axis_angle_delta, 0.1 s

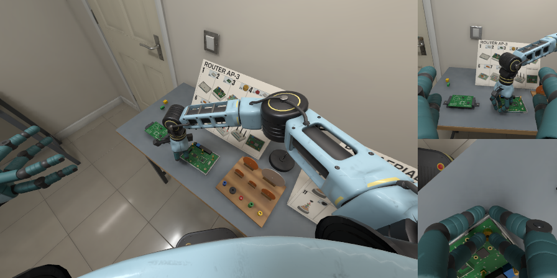R 463 65 886, -1 8 -100, 99 15 0, 3, tips 19 -10 131, 19 10 131, -19 9 130, -19 -10 131. L 339 303 1181, 71 -70 -7, -70 -71 7, 112, tips 19 66 131, 19 -66 131, -19 -66 131, -19 66 131. Base. Camera 123 -8 1457, 58 -8 -81, -14 -99 0

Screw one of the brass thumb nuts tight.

right position: 1.3 -0.3 -0.3; rotation: 0.01 0.00 -1.00 40.5; gripper: 0.3; thumb: 0.0 0.1 0.0; index: 0.0 0.0 0.0; middle: 0.0 0.2 0.2; ring: 0.0 0.0 0.0
left position: 0.1 0.0 0.0; rotation: 0.99 0.05 -0.13 0.1
base: 0.0 0.0 0.0
